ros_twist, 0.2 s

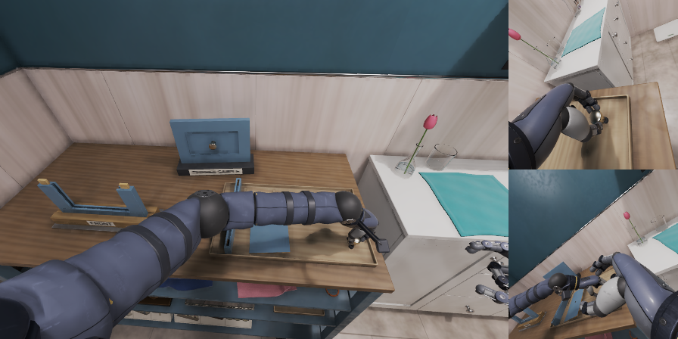R 410 -324 260, 14 97 -20, 99 -11 13, 62, tips 15 8 124, 24 85 125, 7 85 125, -10 40 66, -21 39 60. L 549 -175 60, 0 0 -100, -68 73 0, 22, tips 14 -27 124, 24 -63 126, 6 -65 125, -10 -40 62, -21 -39 56. Base. Head 16 43. Camera 130 22 667, 70 20 -68, 28 -96 0

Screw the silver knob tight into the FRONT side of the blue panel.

right_twist: {linear: {x: 0.000, y: 0.000, z: 0.000}, angular: {x: 0.00, y: 0.00, z: 0.00}}
right_gripper: {position: 0.062}
right_thumb: {thumb_x: 0.000, thumb_y: 0.000, thumb_z: 0.000}
right_index: {index_x: 0.000, index_y: 0.000, index_z: 0.000}
right_middle: {middle_x: 0.000, middle_y: 0.000, middle_z: 0.000}
right_ring: {ring_x: 0.000, ring_y: 0.000, ring_z: 0.000}
right_little: {little_x: 0.000, little_y: 0.000, little_z: 0.000}
left_twist: {linear: {x: 0.000, y: 0.000, z: 0.096}, angular: {x: 0.00, y: 0.00, z: 0.00}}
left_gripper: {position: 0.008}
left_thumb: {thumb_x: 0.000, thumb_y: 0.000, thumb_z: 0.000}
left_index: {index_x: 0.000, index_y: 0.000, index_z: 0.000}
left_middle: {middle_x: 0.000, middle_y: 0.000, middle_z: 0.000}
left_ring: {ring_x: 0.000, ring_y: 0.001, ring_z: -0.009}
left_little: {little_x: -0.001, little_y: 0.000, little_z: -0.006}
cmd_vel: {linear: {x: 0.000, y: 0.000}, angular: {z: 0.00}}
head: {pan: 0.00, tilt: 0.00}
